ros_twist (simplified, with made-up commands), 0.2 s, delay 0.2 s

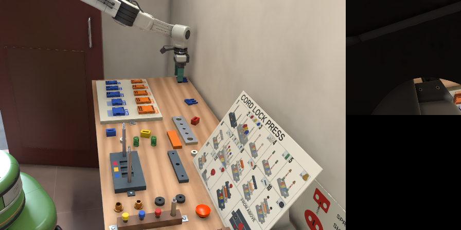R 923 -211 28, 0 0 -100, -56 -83 0, 72. Base. Camera -237 -1383 681, 61 63 -47, 74 -67 6

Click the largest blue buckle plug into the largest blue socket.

twist: {linear: {x: -0.023, y: 0.017, z: -0.031}, angular: {x: 0.00, y: 0.00, z: 0.00}}
gripper: {position: 0.072}
cmd_vel: {linear: {x: 0.000, y: 0.000}, angular: {z: 0.00}}
